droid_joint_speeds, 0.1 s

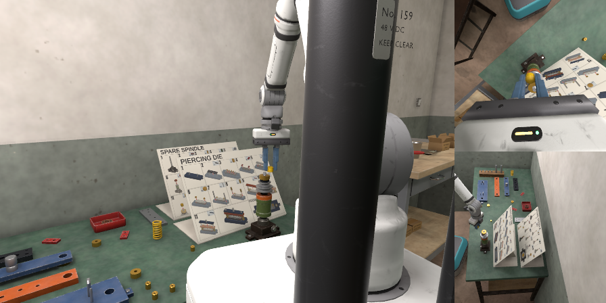R joints 17 28 110 0 43 0, 534 -145 258, 0 0 -100, 30 96 0, 19. Torso joints 602. Base. Camera -225 290 462, 92 -35 -18, -35 -94 0

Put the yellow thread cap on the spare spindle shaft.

[-0.05, 0.17, -0.33, -0.05, 0.15, 0.06, 1.00, 0.001, 0.000, 0.000, 0.00]
